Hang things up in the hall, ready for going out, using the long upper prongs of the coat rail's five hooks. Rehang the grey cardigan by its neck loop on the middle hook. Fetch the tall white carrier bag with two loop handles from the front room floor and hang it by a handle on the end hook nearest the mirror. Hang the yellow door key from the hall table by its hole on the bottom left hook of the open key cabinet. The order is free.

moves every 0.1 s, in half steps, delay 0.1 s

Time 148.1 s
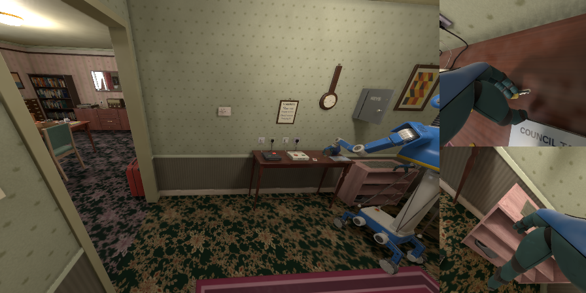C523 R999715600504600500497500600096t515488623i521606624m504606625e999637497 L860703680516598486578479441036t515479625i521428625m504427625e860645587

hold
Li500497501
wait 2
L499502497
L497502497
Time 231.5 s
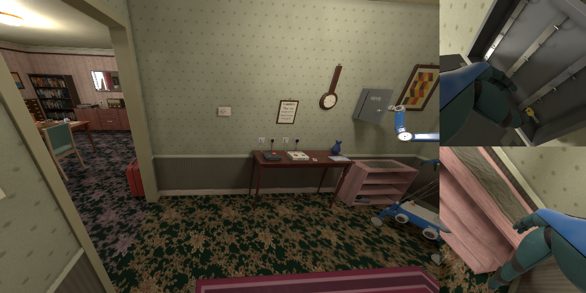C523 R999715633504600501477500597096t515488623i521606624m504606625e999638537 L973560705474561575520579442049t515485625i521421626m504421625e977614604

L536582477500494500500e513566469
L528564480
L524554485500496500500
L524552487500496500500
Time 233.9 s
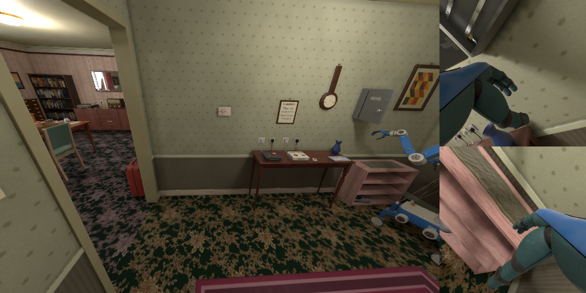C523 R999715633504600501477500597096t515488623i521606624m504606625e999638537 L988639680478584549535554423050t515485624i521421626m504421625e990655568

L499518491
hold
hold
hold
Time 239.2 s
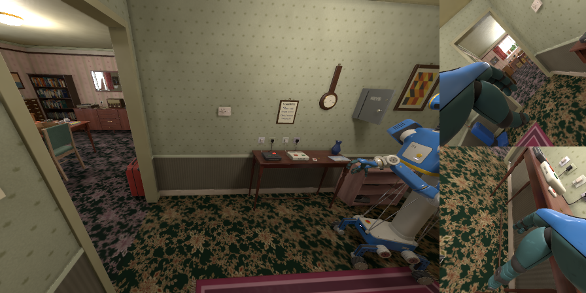C523 R883715588501600504409500541096t515488623i521606624m504606625e983638551 L757644495451586511584550480050t515485624i521421626m504421625e852656426

B568507510
B571506509
B572504509
B575504509
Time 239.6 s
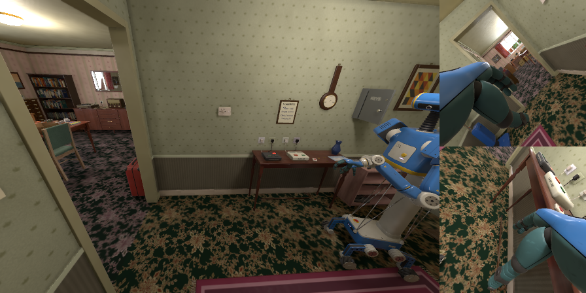C523 R852715590501600504407500538096t515488623i521606624m504606625e954637557 L729644493450586510585551483050t515485624i521421626m504421625e827657428

B575504510
B577505510
B577506511
B578507511
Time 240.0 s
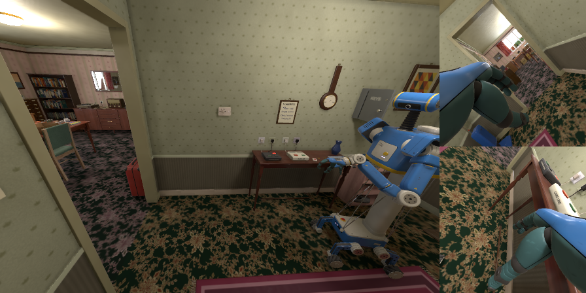C523 R818715594501600504406500535096t515488623i521606624m504606625e921637563 L698644494450586508585550485050t515485624i521421626m504421625e797657431

B578507511
B580507510
B579506510
B580506511
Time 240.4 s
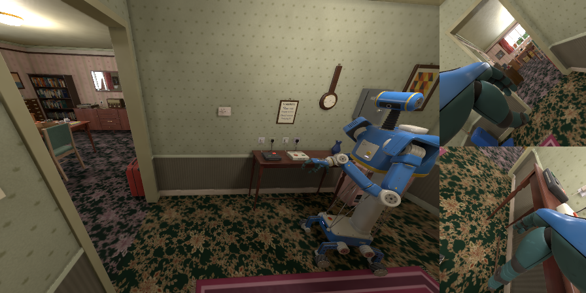C523 R782715594501600504405500532096t515488623i521606624m504606625e887637567 L665644490450586506586550488050t515485624i521421626m504421625e767657431

B580506511
B580507511
B579507511
B579507511
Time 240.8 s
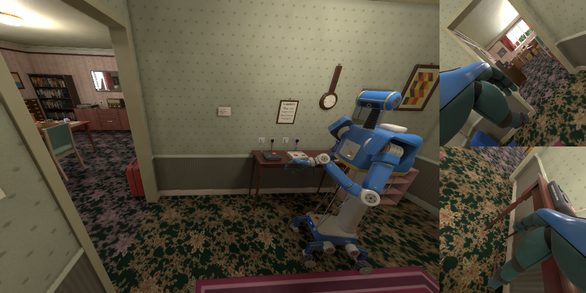C523 R746715595501600504404500529096t515488623i521606624m504606625e851637571 L633644487450586505586550491050t515485624i521421626m504421625e736657431

B579506511
B577506511
B576506511
B575506510
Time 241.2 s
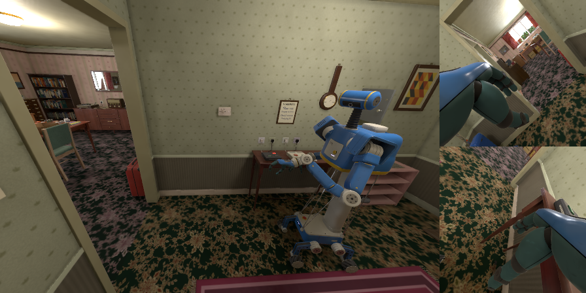C523 R711715594501600504403500526096t515488623i521606624m504606625e817637573 L601644483450586503586550494050t515485624i521421626m504421625e706657430

B575506510
B573507509
B570507509
B568507509
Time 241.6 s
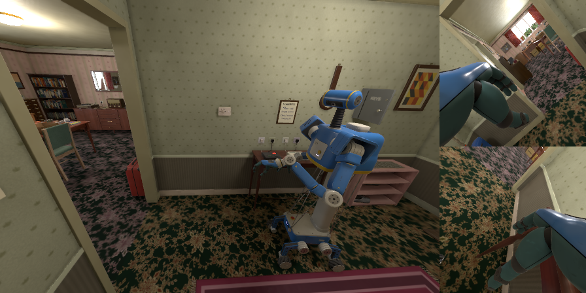C523 R678715592501600504403500523096t515488623i521606624m504606625e783637575 L571644478450586502586550496050t515485624i521421626m504421625e677657428

B567507509
B565506508
B563506508
B560506508
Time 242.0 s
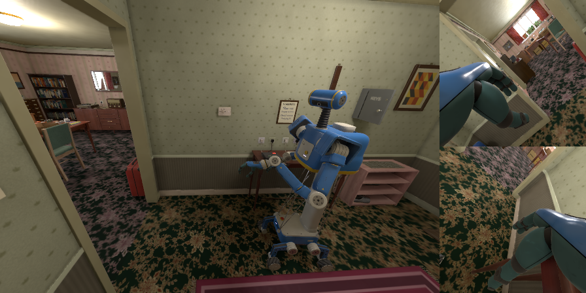C523 R648715589501600504402500521096t515488623i521606624m504606625e753638575 L544644472450586500586550499050t515485624i521421626m504421625e651656426

B558505508
B556504508
B553504507
B550504507
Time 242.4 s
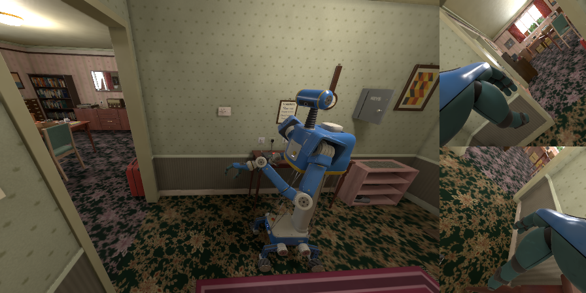C523 R622715586501600504402500518096t515488623i521606624m504606625e727638575 L521644467450586499586550501050t515485624i521421626m504421625e628656423

B547503507
B545502507
B541502506
B537502505
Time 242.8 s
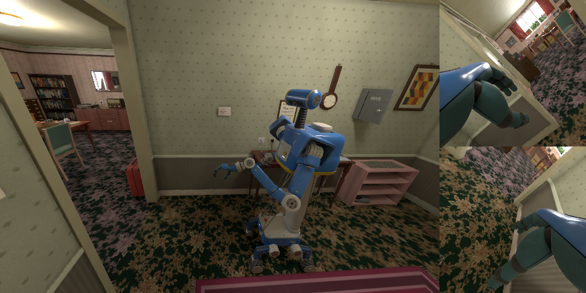C523 R601715583501600504401500517096t515488623i521606624m504606625e706638575 L503645462450586498586550502050t515485624i521421626m504421625e609656421

B535502505
B531501505
B528501504
B524502503
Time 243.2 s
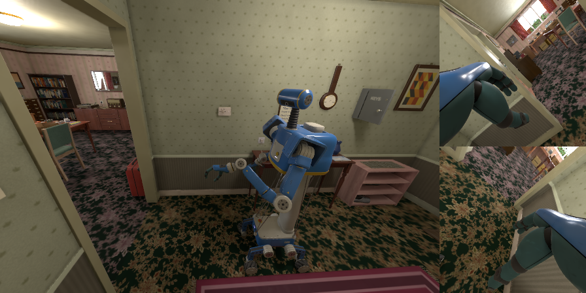C523 R586715581501600504401500515096t515488623i521606624m504606625e690638574 L489645458450586498586550503050t515485624i521421626m504421625e596656419

B520502503
B517501503
B514501502
B510501501
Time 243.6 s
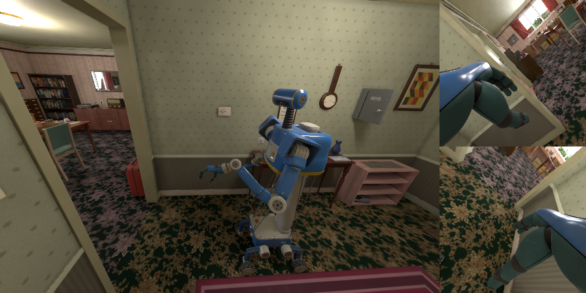C523 R578715580500600504401500514096t515488623i521606624m504606625e680638574 L482645456450586497586550504050t515485624i521421626m504421625e588656417

B506501501
hold
hold
hold
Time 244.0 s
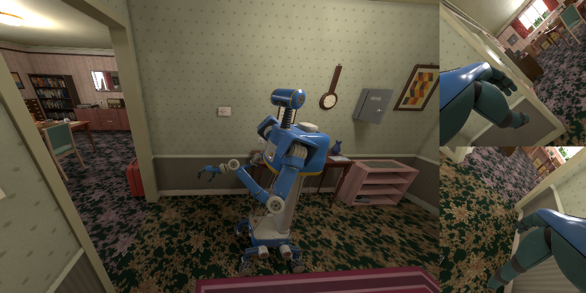C523 R575715579500600504401500514096t515488623i521606624m504606625e677638574 L479645456450586497586550504050t515485624i521421626m504421625e585656417

hold
hold
hold
B501500500
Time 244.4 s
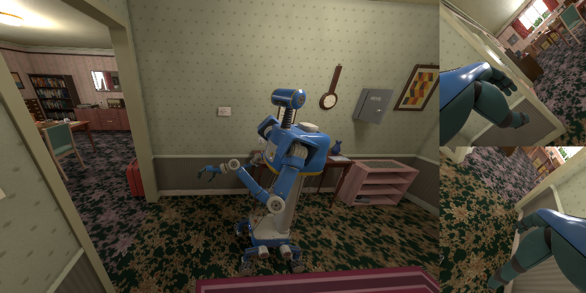C523 R576715579500600504401500514096t515488623i521606624m504606625e677638574 L480644456450586497586550504050t515485624i521421626m504421625e585656417

B505499500
B512498500
B519497500
B525496500
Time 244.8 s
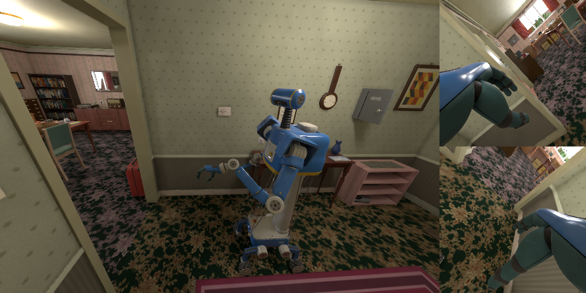C523 R573715579500600504401499514096t515488623i521606624m504606625e675638574 L478644456449586497586551504050t515485624i521421626m504421625e583656417

B530495500
B536495500
B542494499
B547493499
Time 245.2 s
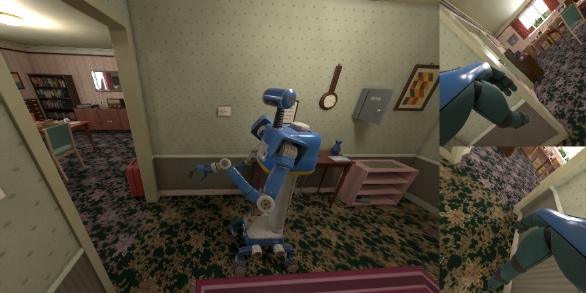C523 R559715581500600504401500514096t515488623i521606624m504606625e663638575 L464644457449586497586551504050t515485624i521421626m504421625e571656418

B551492500
B557492500
B560491499
B565490499
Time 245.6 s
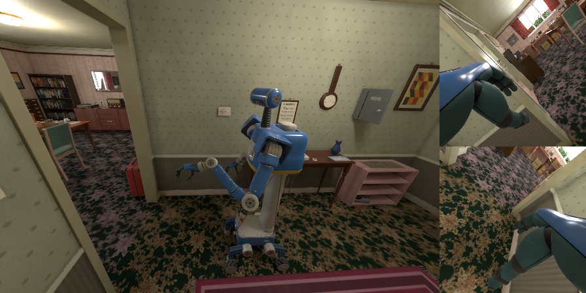C523 R537715583500600504401500514096t515488623i521606624m504606625e642638577 L441644460450586497586551504050t515485624i521421626m504421625e550656420

B567490500
B570489500
B573489499
B574489499
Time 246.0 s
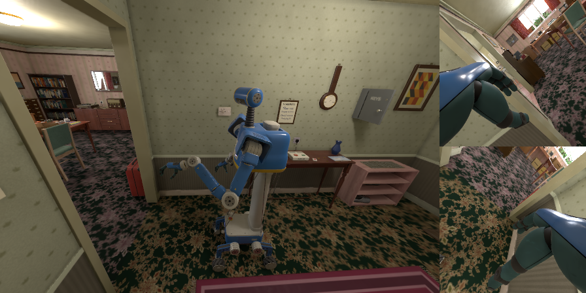C523 R509715586500600504401500515096t515488623i521606624m504606625e614638580 L413644463450586497586551504050t515485624i521421626m504421625e521656423

B575489500
B576488500
B576488499
B575489499
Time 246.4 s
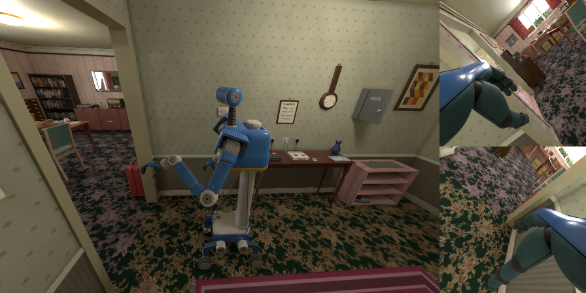C523 R477715589500600504401500515096t515488623i521606624m504606625e583638583 L381644466450586497586550504050t515485624i521421626m504421625e490656427

B575489499
B573489500
B571489500
B569490500
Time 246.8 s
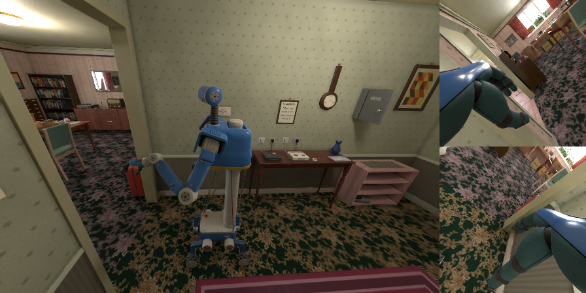C523 R446715593500600504401500515096t515488623i521606624m504606625e552638586 L349645470450586497586550504050t515485624i521421626m504421625e458656430

B566490499
B562491499
B559491499
B553492500
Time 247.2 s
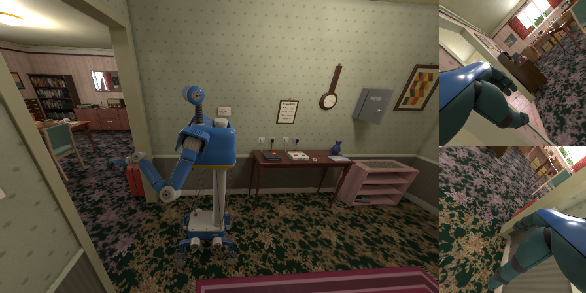C523 R419715596501600504401500515096t515488623i521606624m504606625e524638589 L322645473450586497586550503050t515485624i521421626m504421625e430656433

B549492500
B543493500
B539494500
B533495500
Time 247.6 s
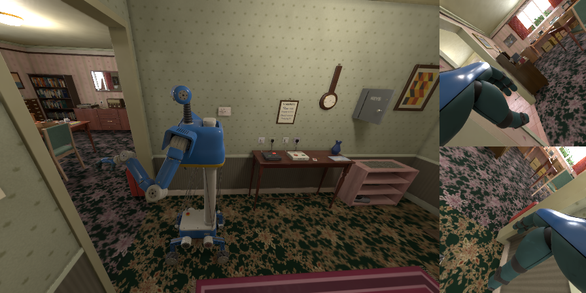C523 R399715598501600504401500515096t515488623i521606624m504606625e503638591 L302645476450586498586550503050t515485624i521421626m504421625e409656436

B527496499
B520497499
B514498500
B508499500
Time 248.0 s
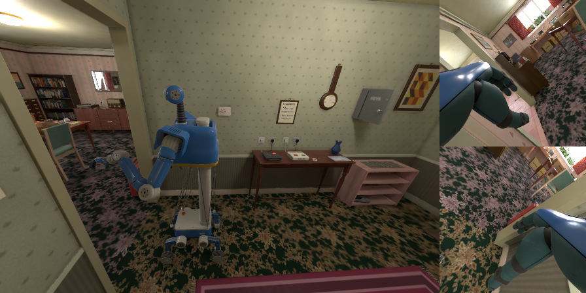C523 R388715600501600504401500515096t515488623i521606624m504606625e491638593 L291645477450586498586550503050t515485624i521421626m504421625e397656437

B504500500
B505499500
B510498500
B517497501
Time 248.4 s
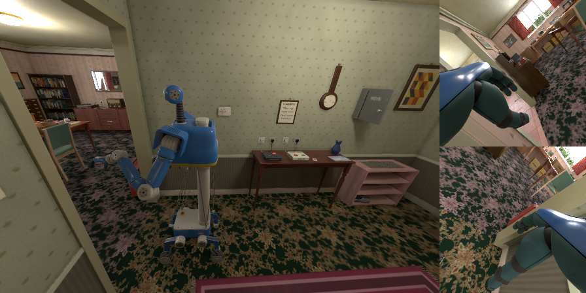C523 R387715600500600504401500515096t515488623i521606624m504606625e488638593 L290644477449586498586551503050t515485624i521421626m504421625e395656437

B524497501
B530496501
B536495500
B542494500
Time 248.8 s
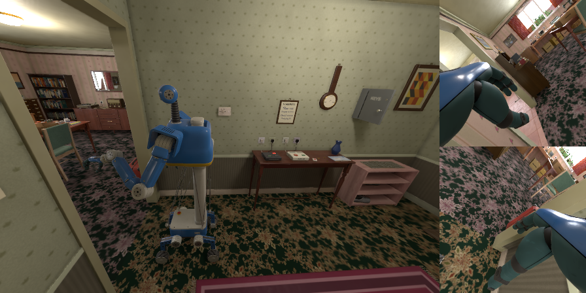C523 R376715600500600504401500515096t515488623i521606624m504606625e479638594 L279644478450586498586551504050t515485624i521421626m504421625e386656438

B547493501
B552492501
B555492501
B560491501
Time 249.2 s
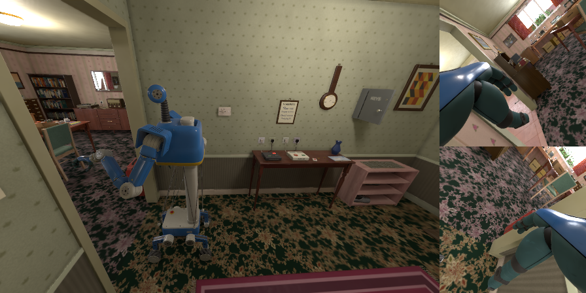C523 R355715603500600504401500515096t515488623i521606624m504606625e460638596 L259644480449586497586551504050t515485624i521421626m504421625e366656440

B563491501
B567490501
B570490501
B572490501
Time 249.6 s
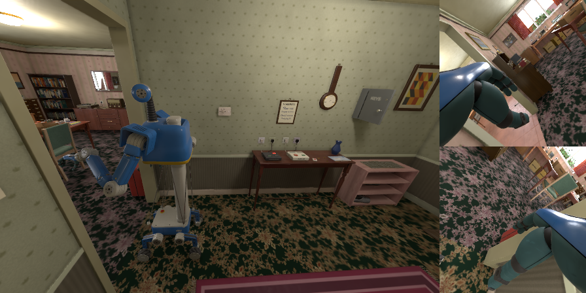C523 R328715605500600504401500515096t515488623i521606624m504606625e433638599 L232644482449586497586551504050t515485624i521421626m504421625e340656442

B574489502
B575489502
B576489501
B577489501
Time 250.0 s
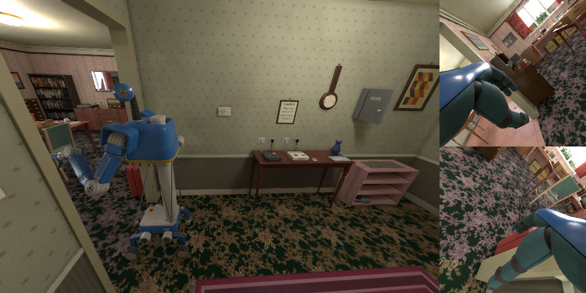C523 R296715608500600504401500514096t515488623i521606624m504606625e402638602 L201644484450586497586550504050t515485624i521421626m504421625e310656445

B575489501
B575489501
B573489501
B571490502
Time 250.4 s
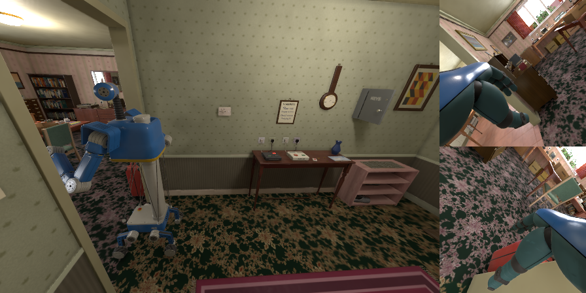C523 R264715611500600504401500514096t515488623i521606624m504606625e370638605 L169645487450586497586550505050t515485624i521421626m504421625e278656448

B568490502
B566491501
B561491501
B558492501
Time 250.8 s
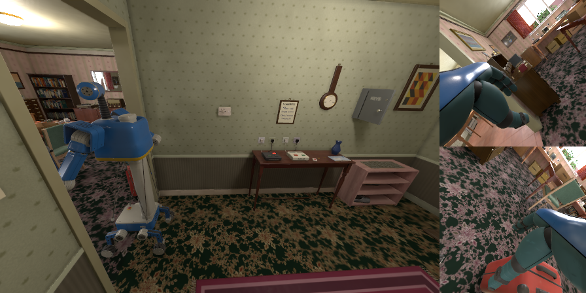C523 R235715613500600504401500513096t515488623i521606624m504606625e341638608 L140645489450586497586550505050t515485624i521421626m504421625e250656450

B554492501
B549493501
B543493501
B539494500
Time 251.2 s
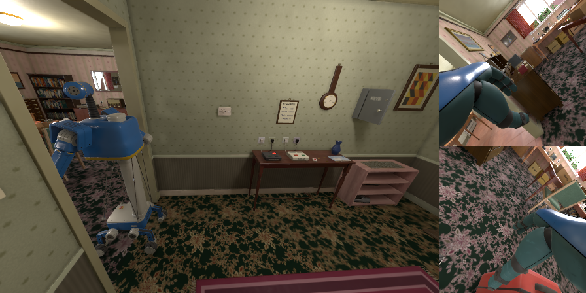C523 R213715615501600504401500513096t515488623i521606624m504606625e318638610 L119645490450586496586550505050t515485624i521421626m504421625e227656452

B533495500
B527496500
B520497501
B514498501
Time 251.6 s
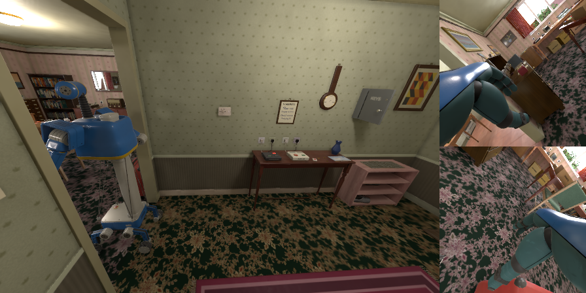C523 R200715616501600504401500513096t515488623i521606624m504606625e303638611 L105645491450586496586550505050t515485624i521421626m504421625e213656453

B508499500
hold
B503500497
B507500494
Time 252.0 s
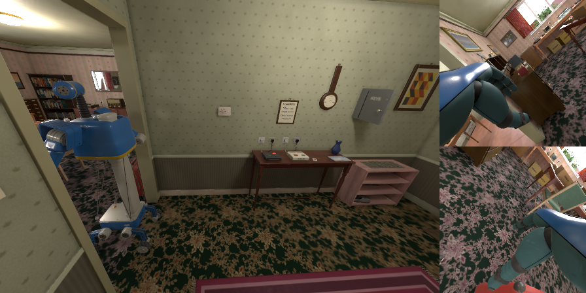C523 R197715616500600504401500513096t515488623i521606624m504606625e299638612 L103645491450586496586550505050t515485624i521421626m504421625e209656454

B512500491
B517499488
B521499485
B525499482
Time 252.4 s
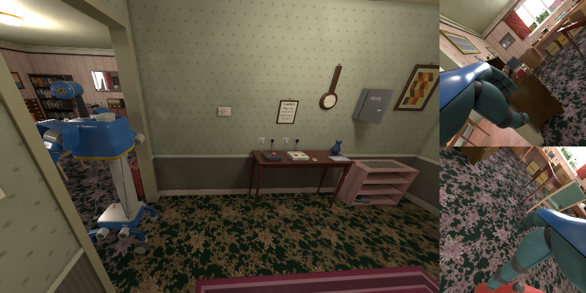C523 R194715617500600504401500516096t515488623i521606624m504606625e296638610 L096644495449586498586551503050t515485624i521421626m504421625e202656455

B529499478
B533498475
B537498473
B541497470
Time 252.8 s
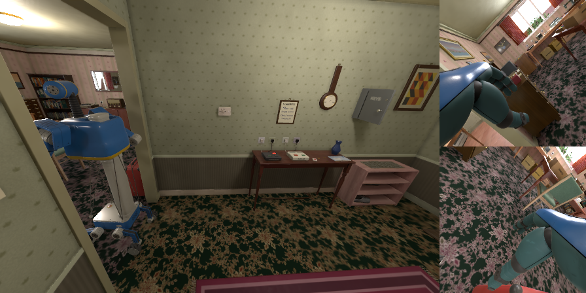C523 R186715621500600504403500522096t515488623i521606624m504606625e288638608 L081644506449586501586551497050t515485624i521421626m504421625e185656458

B544497467
B548497464
B552497461
B555496459
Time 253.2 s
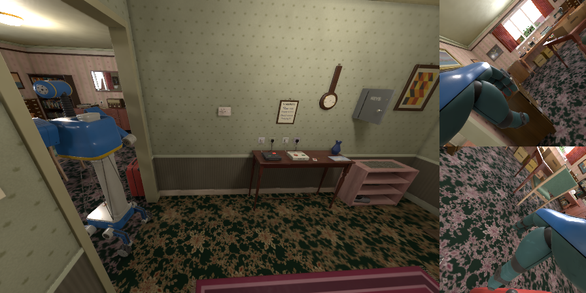C523 R175715628501600504405500532096t515488623i521606624m504606625e276638605 L059644523450586506586551489050t515485624i521421626m504421625e159656465

B558496457
B560496455
B563495453
B566494451
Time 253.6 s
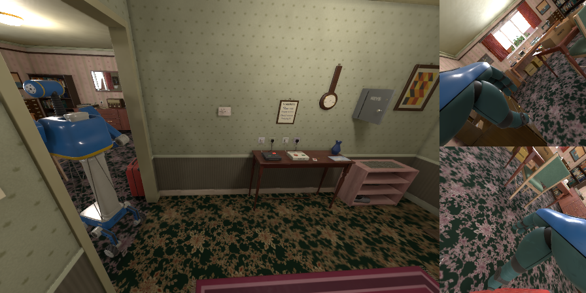C523 R162715638501600504410500544096t515488623i521606624m504606625e259638602 L033644549451586513583550478050t515485624i521421626m504421625e126656478

B569494449
B570495447
B572494446
B574494444
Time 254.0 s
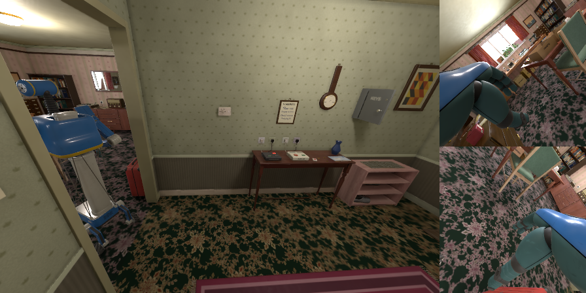C523 R148715652502600503417500557096t515488623i521606624m504606625e240638602 L008645583454586520579550466050t515485624i521421626m504421625e090656499

B576494443
B577494443
B577493443
B579493442
